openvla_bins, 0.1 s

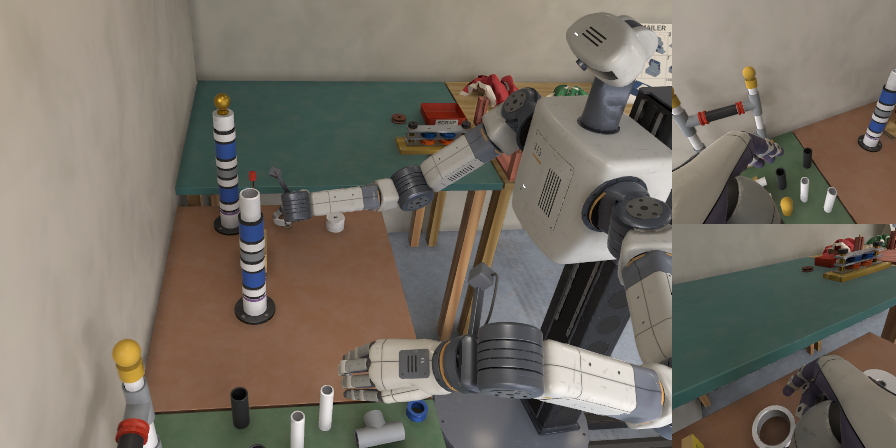R -140 -42 1643, -54 30 79, 66 -43 61, 40, tips 15 9 125, 15 85 126, 6 43 74, -10 40 66, -21 39 60. L 75 197 817, -5 35 94, 100 5 3, 96, tips 15 12 123, 21 -106 124, 4 -106 125, -13 -107 122, -28 -104 102. Camera 1015, 5 -79 -61

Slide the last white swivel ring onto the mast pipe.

127 132 132 128 128 128 106 128 128 128 128 128 128 128 128 128 128 128 128 128 128 128 128 128 128 128 128 128 255 128 128 128 128 128 128 128 128 128 128 128 128 128 128 128
